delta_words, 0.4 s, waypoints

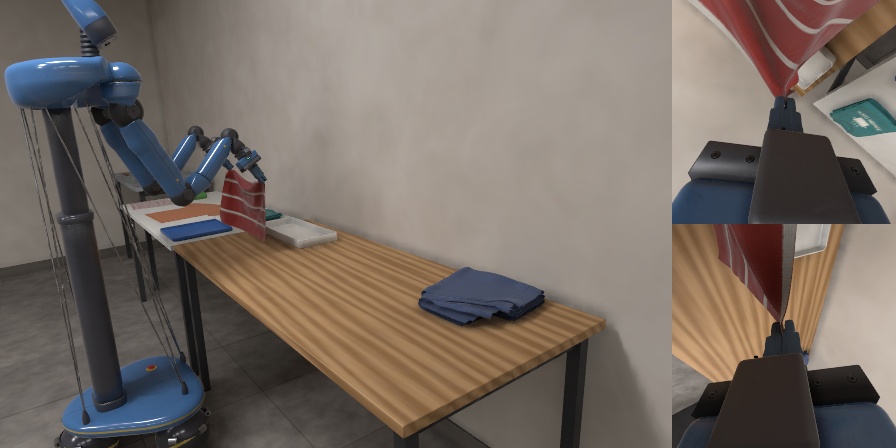R -332 294 2016, 54 84 4, 65 -45 61, 5. L -537 269 2323, 63 77 9, -65 47 60, 2. Base. Camera 628, -1 24 97, 100 5 0

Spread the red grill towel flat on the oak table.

R right 7 up 1 away 4 tipaway 3 cw 4 tipright 1 close 4 L right 6 down 1 away 4 tipaway 4 ccw 1 tipright 2 close 2 B500500500
